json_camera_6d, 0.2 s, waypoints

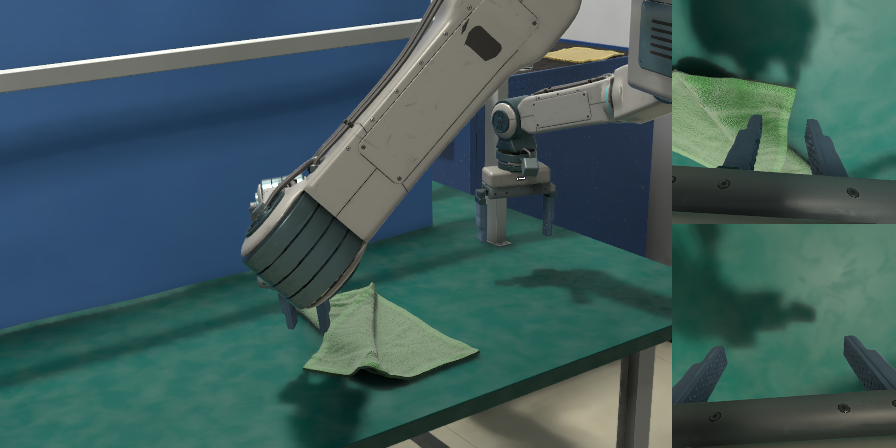R 321 14 1713, 5 95 32, -98 10 -16, 110. L -41 142 1399, 12 82 56, -95 -6 30, 40. Camera 671, -4 -95 -32
{"right": {"position": [0.321, 0.014, 1.713], "rotation": [0.181, 0.308, -0.934, -0.982, 0.101, -0.157], "gripper": 0.110}, "left": {"position": [-0.041, 0.142, 1.399], "rotation": [-0.283, 0.568, -0.773, -0.951, -0.061, 0.303], "gripper": 0.040}}

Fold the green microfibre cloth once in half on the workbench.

{"right": {"position": [0.321, 0.015, 1.713], "rotation": [0.181, 0.309, -0.934, -0.982, 0.100, -0.158], "gripper": 0.110}, "left": {"position": [-0.038, 0.164, 1.418], "rotation": [-0.277, 0.568, -0.775, -0.953, -0.058, 0.298], "gripper": 0.040}}
